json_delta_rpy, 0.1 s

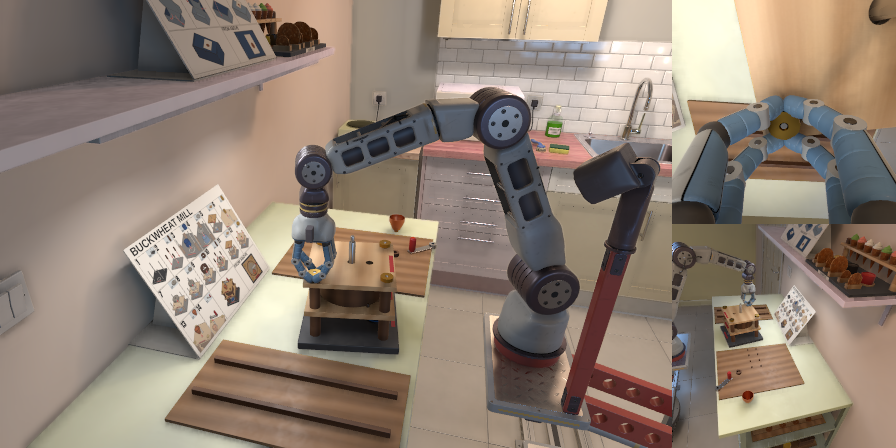R 819 172 194, 0 0 -100, -100 -9 0, 0, tips 19 -6 145, 18 6 146, -18 6 145, -18 -6 146. Base. Camera 552 1035 746, 22 -88 -43, -97 -25 1

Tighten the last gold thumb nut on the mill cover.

{"arm": {"position": {"x": -0.2, "y": 0.3, "z": -0.3}, "rotation": {"roll": 0.0, "pitch": -0.2, "yaw": -11.5}}}
